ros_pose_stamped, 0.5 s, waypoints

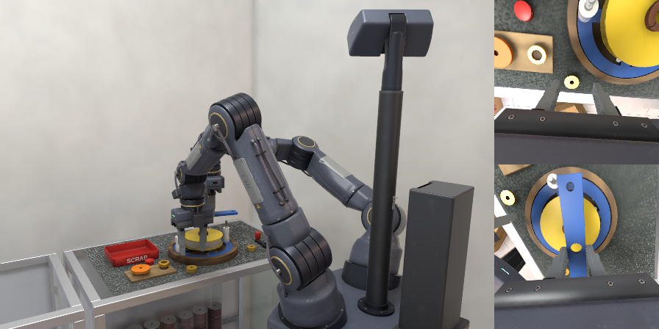R 518 73 129, 0 0 -100, 90 -43 0, 29. L 437 208 65, 0 0 -100, -23 -97 0, 52. Base. Camera -464 922 516, 68 -71 -18, -72 -70 1
right_pose: {position: {x: 0.5180, y: 0.0728, z: 0.1290}, orientation: {x: 0.847, y: 0.532, z: 0.001, w: 0.001}}
right_gripper: {position: 0.0292}
left_pose: {position: {x: 0.4366, y: 0.2082, z: 0.0646}, orientation: {x: -0.994, y: 0.114, z: -0.002, w: 0.000}}
left_gripper: {position: 0.0523}
base: {forward: 0.0000, left: 0.0000, turn_left: 0.000}

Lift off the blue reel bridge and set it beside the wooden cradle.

right_pose: {position: {x: 0.5234, y: -0.0183, z: 0.1108}, orientation: {x: 0.997, y: 0.081, z: 0.000, w: 0.003}}
right_gripper: {position: 0.0003}
left_pose: {position: {x: 0.4873, y: 0.1404, z: 0.1007}, orientation: {x: -0.994, y: 0.114, z: -0.002, w: 0.000}}
